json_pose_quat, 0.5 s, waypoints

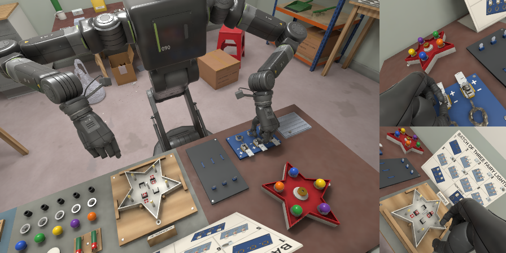R 397 -329 952, 0 0 -100, 94 34 0, 17, tips 15 24 124, 15 69 125, 7 43 74, -10 40 66, -21 39 60. L 458 172 809, -2 -20 -98, -100 -3 3, 0, tips 18 -36 107, 18 -57 108, 7 -43 72, -10 -40 64, -21 -40 58. Base. Camera 817 -205 1420, -65 20 -74, 37 93 -8
{"right": {"position": [0.397, -0.329, 0.952], "rotation": [0.002, -0.573, -0.819, 0.000], "gripper": 0.017, "thumb": [0.015, 0.024, 0.124], "index": [0.015, 0.069, 0.125], "middle": [0.007, 0.043, 0.074], "ring": [-0.010, 0.040, 0.066], "little": [-0.021, 0.039, 0.060]}, "left": {"position": [0.458, 0.172, 0.809], "rotation": [0.079, 0.714, -0.693, 0.061], "gripper": 0.000, "thumb": [0.018, -0.036, 0.107], "index": [0.018, -0.057, 0.108], "middle": [0.007, -0.043, 0.072], "ring": [-0.010, -0.040, 0.064], "little": [-0.021, -0.040, 0.058]}, "base": [0.000, 0.000, 0.000]}

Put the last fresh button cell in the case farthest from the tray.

{"right": {"thumb": [0.015, 0.025, 0.124]}, "left": {"position": [0.456, 0.173, 0.800], "rotation": [0.054, 0.705, -0.706, 0.029], "thumb": [0.018, -0.037, 0.107], "middle": [0.006, -0.043, 0.074], "ring": [-0.010, -0.040, 0.065], "little": [-0.022, -0.039, 0.059]}}
